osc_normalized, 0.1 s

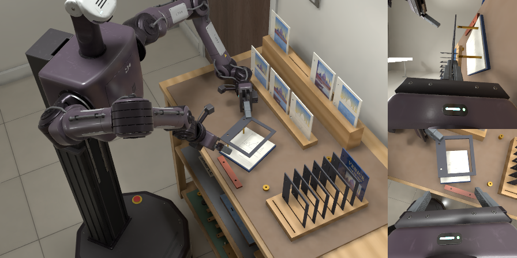R 384 102 153, 25 51 -83, 94 -31 9, 110. L 424 310 91, 46 -89 -3, 1 4 -100, 2. Base. Camera 874 -925 1498, -32 59 -74, 90 42 -6

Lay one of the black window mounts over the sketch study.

[0.000, 0.000, 0.000, 0.000, 0.000, 0.000, -1.00, 0.003, -0.008, -0.008, -0.007, -0.010, 0.000, 0.99, 0.000, 0.000, 0.000]
